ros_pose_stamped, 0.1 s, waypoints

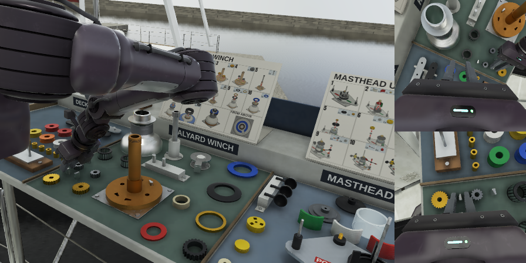R 399 162 29, 2 59 -81, 100 -4 0, 19. L 565 216 184, 14 -39 -91, -94 -34 0, 25. Base. Camera -148 -561 501, 82 44 -37, 50 -86 8
right_pose: {position: {x: 0.3986, y: 0.1620, z: 0.0295}, orientation: {x: -0.685, y: -0.659, z: -0.223, w: 0.215}}
right_gripper: {position: 0.0192}
left_pose: {position: {x: 0.5651, y: 0.2163, z: 0.1842}, orientation: {x: 0.799, y: -0.561, z: 0.175, w: 0.123}}
left_gripper: {position: 0.0246}
base: {forward: 0.0000, left: 0.0000, turn_left: 0.000}

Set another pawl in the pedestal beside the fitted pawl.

right_pose: {position: {x: 0.3984, y: 0.1618, z: 0.0278}, orientation: {x: -0.684, y: -0.661, z: -0.221, w: 0.215}}
right_gripper: {position: 0.0002}
left_pose: {position: {x: 0.5649, y: 0.2165, z: 0.1842}, orientation: {x: 0.799, y: -0.561, z: 0.175, w: 0.123}}
base: {forward: 0.0003, left: 0.0002, turn_left: 0.000}
